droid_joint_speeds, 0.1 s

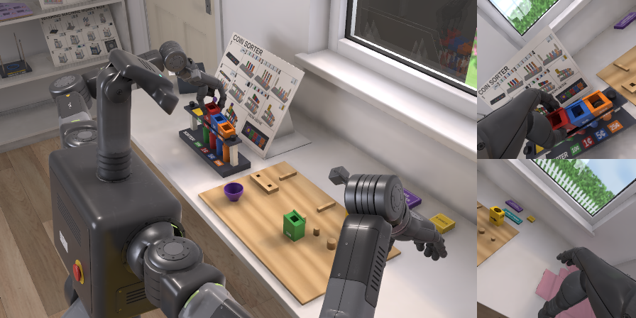R joints 93 85 -50 118 -94 90 -149, 418 -395 274, 0 0 -100, 100 0 0, 96, tips 15 -12 123, 21 106 124, 4 106 125, -13 107 122, -28 104 102. L joints 93 82 -73 95 82 -65 13, 521 480 162, 0 -1 -100, -100 1 0, 30, tips 15 -24 124, 24 -69 125, 6 -69 125, -10 -43 56, -22 -42 51. Torso joints 189. Base. Camera -201 -881 985, 43 72 -55, 85 -53 -3

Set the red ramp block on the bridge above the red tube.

[0.00, 0.00, 0.00, 0.00, 0.00, 0.00, 0.00, 0.00, 0.000, 0.000, 0.000, 0.000, 0.000, 0.000, 0.000, 0.000, 0.000, 0.000, 0.000, 0.000, 0.000, 0.000, 0.000, -0.05, 0.01, -0.02, 0.02, -0.02, 0.07, 0.02, 0.84, 0.000, 0.000, 0.000, 0.000, 0.000, 0.000, 0.000, 0.000, 0.000, 0.000, 0.000, 0.000, 0.000, 0.000, 0.000, 0.000, 0.000, 0.000, 0.00]
